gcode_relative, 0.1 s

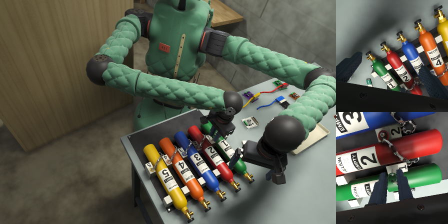R 626 323 85, 0 0 -100, -70 -71 0, 19. L 826 426 222, 0 0 -100, 0 -100 0, 110. Camera 1208 184 832, -65 -8 -76, -26 96 12

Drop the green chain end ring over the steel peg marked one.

T1 G91 G1 X0.1 Y0.1 Z-4.5 A0.0 B0.0 C0.0 S0.4
